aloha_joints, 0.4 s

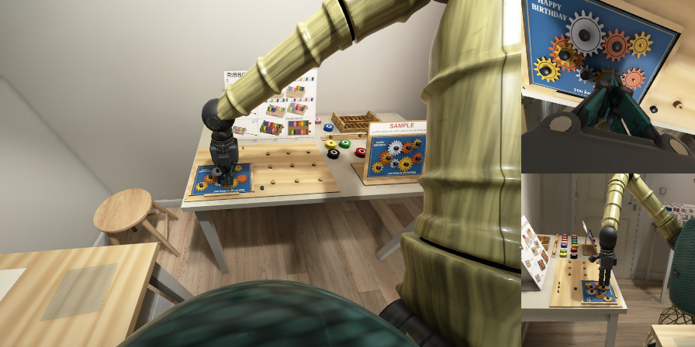R joints 137 17 46 118 -53 -53 76, 589 10 844, -1 0 -100, -10 -100 0, 0. Torso joints 449. Camera 130 -15 1301, 70 -13 -70, -19 -98 0
[2.400, 0.298, 0.804, 2.068, -0.929, -0.920, 1.322, 0.00, 0.449]

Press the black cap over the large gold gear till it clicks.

[2.384, 0.284, 0.785, 2.072, -0.945, -0.890, 1.331, 0.00, 0.449]
